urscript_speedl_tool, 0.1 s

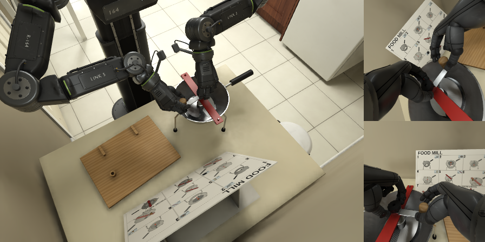R -2 674 433, 63 75 21, 31 0 -95, 29, tips 13 19 104, 20 60 106, 5 60 105, -9 34 55, -18 33 50. L 56 674 470, 0 100 0, -23 0 97, 24, tips 12 -19 105, 20 -56 106, 5 -55 105, -8 -34 56, -18 -33 50. Base. Camera 857, -1 88 47, 100 1 0

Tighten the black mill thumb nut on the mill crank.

speedl(in_tool([0.000, 0.000, 0.000, 0.00, 0.00, 0.00]), a=5) # right
rq_move(164) # right
set_thumb([0.000, 0.000, 0.000]) # right
set_index([0.000, 0.000, 0.000]) # right
set_middle([0.000, 0.000, 0.000]) # right
set_ring([0.000, 0.000, 0.000]) # right
set_little([0.000, 0.000, 0.000]) # right
speedl(in_tool([0.004, -0.001, -0.002, 0.00, 0.00, 0.51]), a=5) # left
rq_move(232) # left
set_thumb([0.008, -0.060, -0.015]) # left
set_index([-0.004, 0.021, -0.005]) # left
set_middle([0.000, 0.026, -0.014]) # left
set_ring([0.001, -0.001, -0.017]) # left
set_little([0.005, -0.001, -0.012]) # left
set_base([0.000, 0.000, 0.00])
